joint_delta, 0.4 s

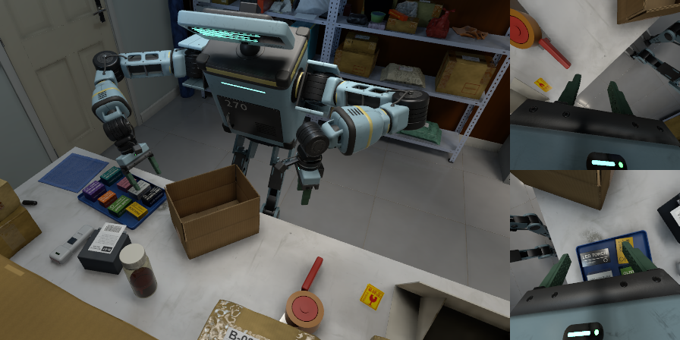R joints 117 62 -109 110 -77 52 -42, 471 -241 891, 8 45 -89, 99 -14 2, 95. L joints 147 65 -120 119 -78 84 -10, 422 324 1011, 0 0 -100, -87 -49 0, 50. Torso joints 432. Base. Camera 1121 451 1729, -69 -28 -67, -40 92 2

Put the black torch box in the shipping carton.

R415495482472458427468503 L500501500500500500499500 B500500500
